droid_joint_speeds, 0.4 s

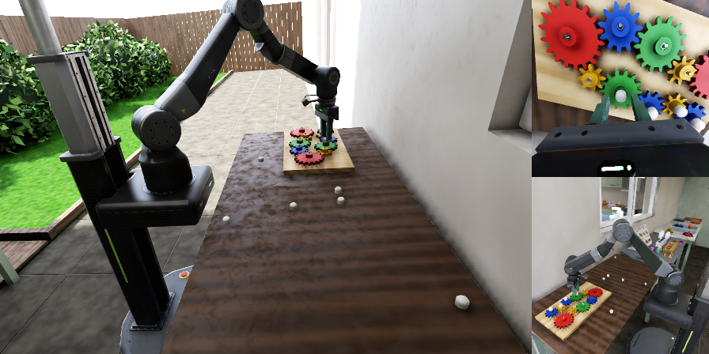R joints -36 57 64 0 60 16, 600 312 78, 0 0 -100, -34 94 0, 38. Torso joints 462. Base. Camera 441 -816 490, -8 89 -46, 100 4 -8

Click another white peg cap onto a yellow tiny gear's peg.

[0.33, -0.21, 0.27, -0.02, -0.15, -0.09, 0.65, 0.000, 0.000, 0.000, 0.000]
